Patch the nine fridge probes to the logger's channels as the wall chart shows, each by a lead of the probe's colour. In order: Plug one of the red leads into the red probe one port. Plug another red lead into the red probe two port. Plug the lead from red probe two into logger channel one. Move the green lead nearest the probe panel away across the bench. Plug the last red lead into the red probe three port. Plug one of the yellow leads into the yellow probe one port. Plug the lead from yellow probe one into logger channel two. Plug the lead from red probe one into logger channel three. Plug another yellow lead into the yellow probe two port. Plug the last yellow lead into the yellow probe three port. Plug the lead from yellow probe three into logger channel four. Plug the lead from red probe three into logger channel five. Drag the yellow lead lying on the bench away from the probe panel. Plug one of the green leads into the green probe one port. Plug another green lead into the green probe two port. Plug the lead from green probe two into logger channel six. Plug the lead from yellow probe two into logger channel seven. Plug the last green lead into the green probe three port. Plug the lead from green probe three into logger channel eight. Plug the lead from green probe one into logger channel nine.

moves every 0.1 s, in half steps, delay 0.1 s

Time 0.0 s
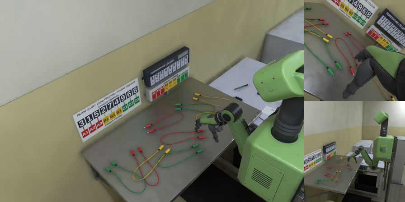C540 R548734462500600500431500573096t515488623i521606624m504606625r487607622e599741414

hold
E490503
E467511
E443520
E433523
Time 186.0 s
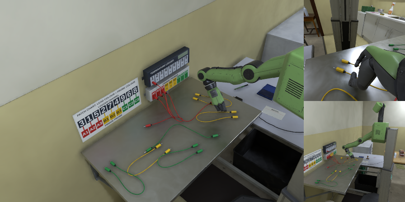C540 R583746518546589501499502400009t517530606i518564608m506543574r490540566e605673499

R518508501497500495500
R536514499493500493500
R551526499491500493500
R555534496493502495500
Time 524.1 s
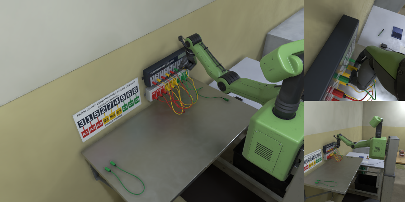C540 R528711569442581489562552559002t519535605i520558607m506545562r489543556e579690503

R494498504
R490498509499500502500
R487498512t501511495i501489493
R485500511t502513494i502486492
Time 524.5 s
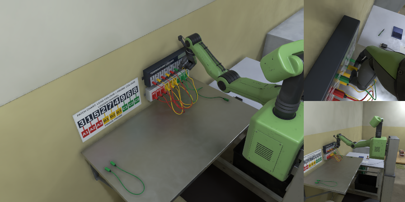C540 R528711570442581488562553558002t519535605i519558607m506545562r489543556e578687504

R488500510499500502500t503516492i503485490
R488500510t504518491i504483489
R485500511t504519489i504481487
R485498511t505520489i504480486
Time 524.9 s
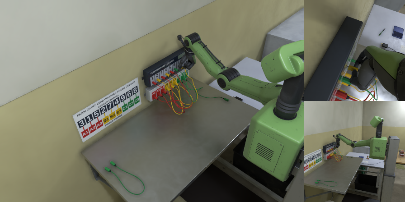C540 R527711571441580488562554558001t517536605i519558607m506545562r489543556e577684504

hold
hold
hold
hold
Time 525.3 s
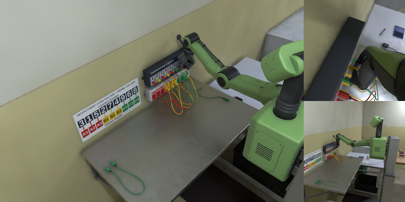C540 R526711572441580488561554557001t517536605i518558607m506545562r489543556e577683504

R497500503
R503500499501500498500
R505500498
R503500497t503515492i503484490
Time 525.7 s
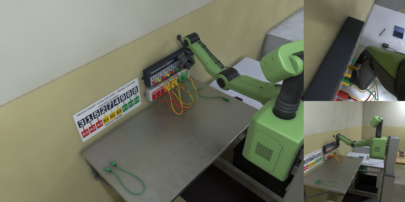C540 R526711571442580488562554558001t518536605i519558607m506545562r489543556e577685504

R505500498t501505497i501494497
Rt499499500i499500500
Rt499498500i499502500
Rt499497500i499503500
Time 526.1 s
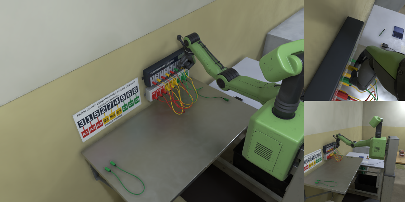C540 R526711571442580488562553558003t518534606i518559608m506545562r489543556e578686504

Ri500503499
Rt500498500
hold
Ri500502501m500499504r500499503
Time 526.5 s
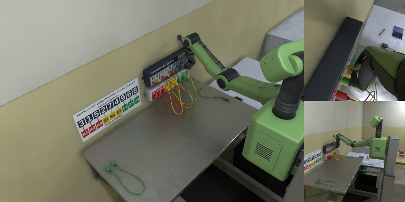C540 R527711571442581488562553558007t517531606i518562607m506545562r489543556e578686504

R498500499t500499500m500498507r501498506
Rm500499508r501497507
Rm500500507r500499506
R498498499t500499501m500500505r500500504
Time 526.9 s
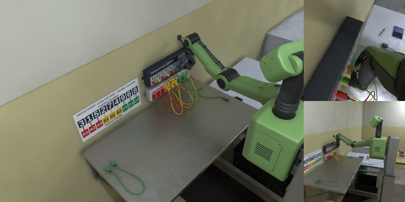C540 R527711571442580488562553558008t517530606i518564608m506544571r490540563e578686504

R500496500r500500503
R511488500
R522478500503500499500
R527476497506500500500
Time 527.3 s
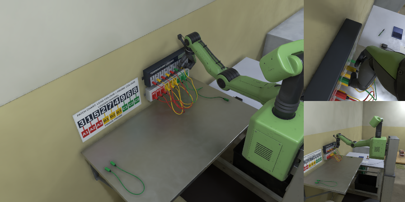C540 R529709571442581489562553558009t517529607i518564608m506543574r490540566e579686505

R527480497510500502500
R531482492516500504500
R540488485520502503500
R563508485523508502500
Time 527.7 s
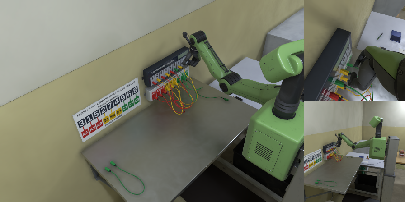C540 R535705570441580498562547563009t517529607i518564608m506543574r490540566e584696504

R589530491520518499500
R600546495517522496500
R601552498513524494500
R602552496512526492500
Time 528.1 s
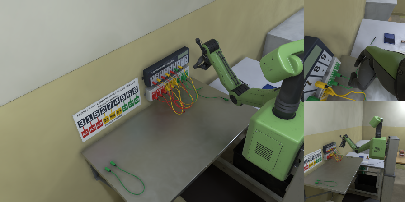C540 R556713569444581517572537559009t517529607i518564608m506543574r490540566e600713501

R603548494512526492500
R607546489512524490500
R608542485513524488500
R608536479515522489500
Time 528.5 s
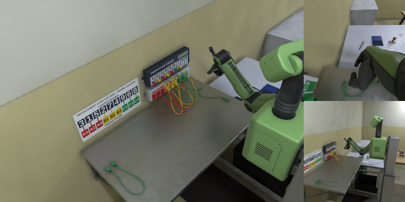C540 R578723568454582534584527548009t517529607i518564608m506543574r490540566e620723497

R606532474518522487500
R607526465518518486500
R604518456521514484500
R596508449522510482500
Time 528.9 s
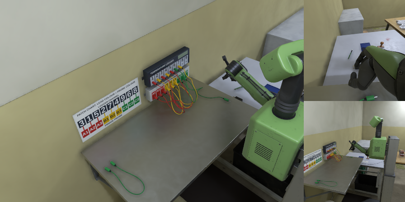C540 R601729561468579552591512539009t517529607i518564608m506543574r490540566e645725490

R583502444521506484500
R558500449516500487500
R534498460510498491500
R514498480504498495500
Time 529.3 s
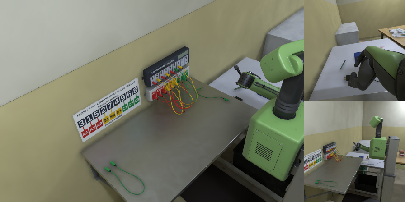C540 R614728551475575562592499539009t517529607i518564608m506543574r490540566e666717484

R505500493
hold
hold
R500498500500500500500
R500492500e500492500
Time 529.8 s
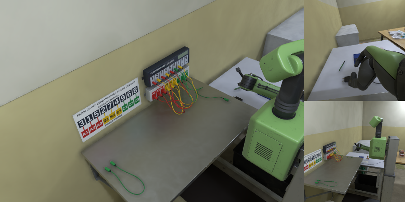C540 R615728550476575562592498539009t517529607i518564608m506543574r490540566e667716484

R500478500e500480500
R500464500e500466500
R500452500e497458501
R500442500e496454505
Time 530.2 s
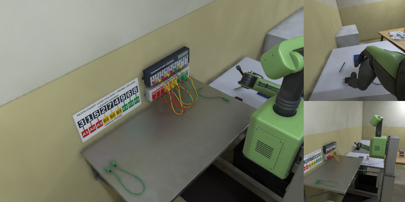C540 R615723550476575562592497539009t517529607i518564608m506543574r490540566e667710484

R500444500e497452503
R500454500e500454500
R500456500e503454499
R502452501e500454500
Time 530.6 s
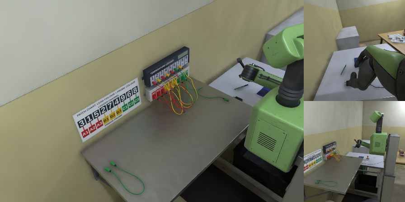C540 R615712550476575562592497539009t517529607i518564608m506543574r490540566e667700485

R500450500e499454502
R501452498e500454500
R501458498e503454499
R502466501e504456495
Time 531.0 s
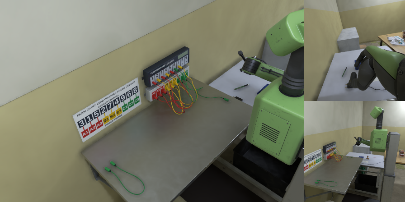C540 R615702550476575562592497539009t517529607i518564608m506543574r490540566e667690484

R502480501e503472497
hold
hold
hold
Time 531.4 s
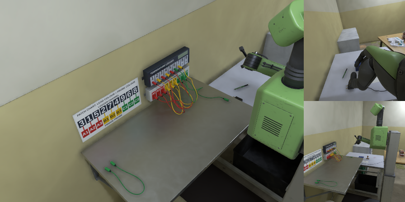C540 R615699550476575562592497539009t517529607i518564608m506543574r490540566e668686484

hold
hold
B500500501
B500500505
B500500512
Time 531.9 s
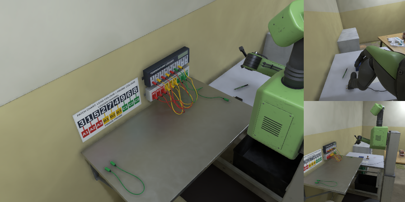C540 R615698550476575562592497539009t517529607i518564608m506543574r490540566e667686484

R498500499 B500500520
B500500526
B500500532
B500500538
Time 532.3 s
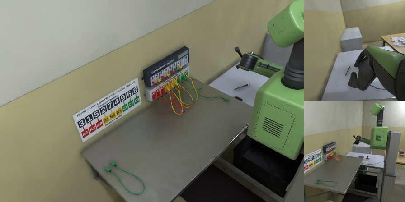C540 R605698551472575560590498545009t517529607i518564608m506543574r490540566e660686489

R497500501 B500500544
B500500550
B500500555
R498498499 B500500560
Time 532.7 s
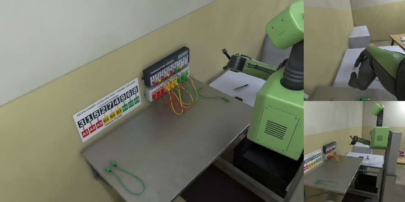C540 R584698550464575556583498556009t517529607i518564608m506543574r490540566e646687496

B500500565
B500500569
R498500499 B500500573
B500500577
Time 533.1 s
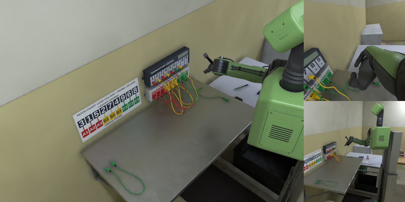C540 R554698544454575548570498571009t517529607i518564608m506543574r490540566e625687503

R499500499500500500500 B500500580
B500500583
B500500585
B500500586
